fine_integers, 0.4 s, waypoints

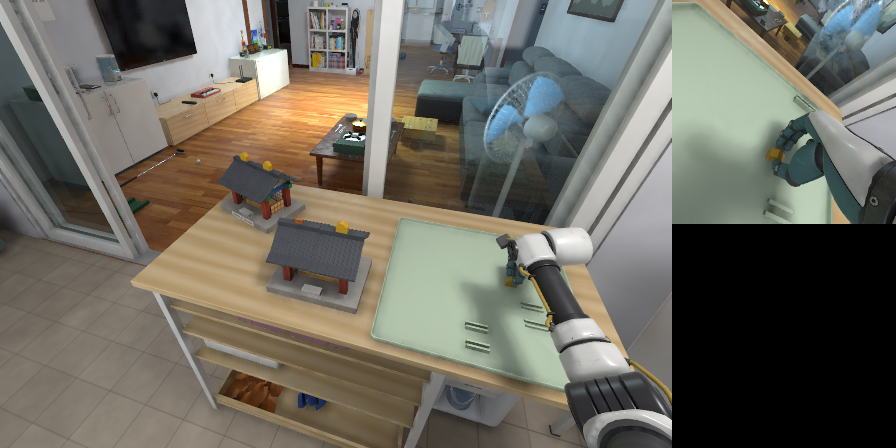R 508 -635 34, 0 0 -100, 84 -54 0, 21, tips 15 29 124, 23 66 125, 6 66 125, -10 40 66, -21 39 59. Base. Camera 92 -30 630, 77 -22 -60, -27 -96 1
50822,-63485,3404,-27594,-15004,50,2134,1540,2929,12389,2348,6551,12489,607,6575,12483,-980,4006,6572,-2109,3881,5924,0,0,0

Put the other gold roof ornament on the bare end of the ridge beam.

50849,-63450,2249,-27601,-15010,48,1366,1539,3223,12397,2382,6042,12527,606,6120,12497,-981,4006,6672,-2087,3881,5844,8,-18,-3
